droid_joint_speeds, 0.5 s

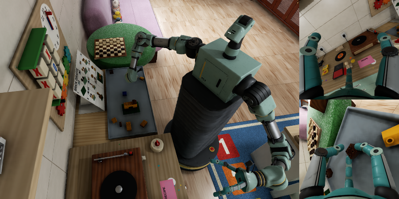R joints 72 66 -124 92 93 -109 21, 262 -632 37, -43 -66 -62, 34 51 -79, 33, tips 0 -23 147, 22 12 147, -22 12 147. L joints -16 44 38 121 -91 55 -142, 449 379 348, 84 -53 -7, -53 -85 3, 142, tips 0 82 147, 71 -41 147, -71 -41 147. Torso joints 372. Base. Camera 802 335 1138, -36 -47 -80, -82 57 3

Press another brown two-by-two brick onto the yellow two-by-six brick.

[0.00, 0.00, 0.00, 0.00, 0.00, 0.00, 0.00, 0.99, 0.000, 0.045, -0.024, -0.064, -0.037, -0.048, 0.064, -0.036, -0.048, 0.00, 0.00, 0.00, 0.00, 0.00, 0.00, 0.00, 0.00, 0.000, 0.000, 0.000, 0.000, 0.000, 0.000, 0.000, 0.000, 0.000, 0.000, 0.000, 0.000, 0.000]
